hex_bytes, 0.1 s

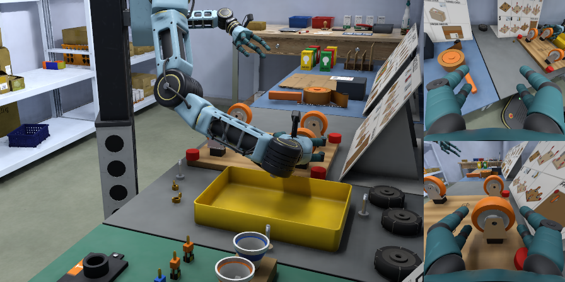R 221 393 1064, 37 21 91, 93 1 -38, 84, tips 19 -50 131, 19 50 131, -19 50 131, -19 -50 131. L 175 268 1784, 55 50 -67, -70 -17 -70, 83, tips 19 50 131, 19 -50 131, -19 -50 131, -19 50 131. Base. Camera 1316, 0 34 94, 100 1 0

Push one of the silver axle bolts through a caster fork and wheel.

7EA7FF7A18008008003F780080080080080080080080080080080080080080080080080080041B800800800800800800800800800800800800800800800
